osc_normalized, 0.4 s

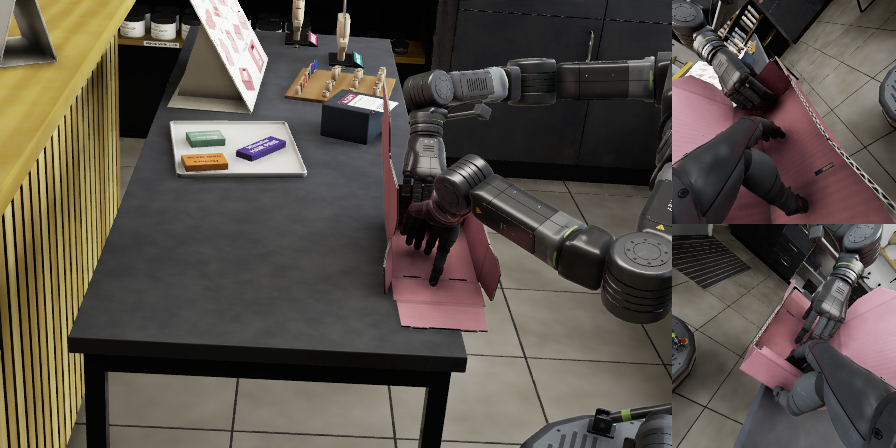R 479 152 827, 0 -1 -100, -34 94 -1, 15, tips 16 36 122, 21 66 124, 4 67 123, -12 68 121, -28 74 109. L 433 317 816, 17 3 -99, -38 92 -4, 96, tips 15 11 122, 21 -96 126, 4 -106 125, -12 -107 121, -28 -103 103. Base. Camera 119 1847 1614, 27 -86 -43, -94 -33 7

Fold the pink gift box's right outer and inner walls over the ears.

[0.016, -0.030, -0.004, 0.000, 0.000, 0.000, 1.00, 0.000, 0.000, 0.000, 0.000, 0.000, 0.000, 0.000, 0.000, 0.000, 0.000, -0.018, -0.003, 0.000, -0.013, 0.000, 0.000, 0.000, 0.000, 0.000, 0.000, 0.000, -0.71, 0.000, 0.000, 0.000, 0.000, 0.000, 0.000, 0.000, 0.000, 0.000, 0.000, 0.000, 0.000, 0.000, 0.000, 0.000, 0.000, 0.000, 0.000]
